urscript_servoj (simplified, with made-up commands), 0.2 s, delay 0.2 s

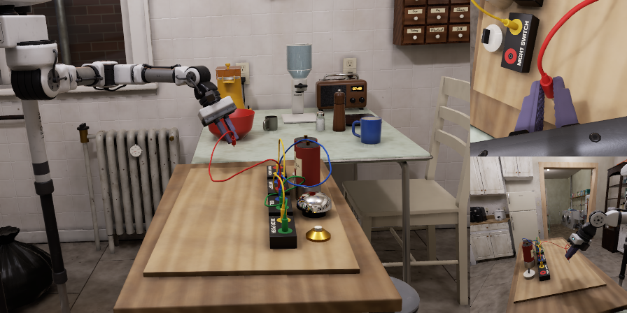R joints -88 86 92 110 -88 -57 40, 745 206 135, 49 -23 -84, -79 -52 -32, 13. Torso joints 632. Camera 1022 -1301 496, -17 95 -26, 99 16 -4
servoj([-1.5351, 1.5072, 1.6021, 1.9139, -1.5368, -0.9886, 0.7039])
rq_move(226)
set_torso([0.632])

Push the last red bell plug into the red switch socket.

servoj([-1.4656, 1.2950, 1.5291, 1.7190, -1.6404, -0.7847, 0.6487])
rq_move(255)
set_torso([0.627])
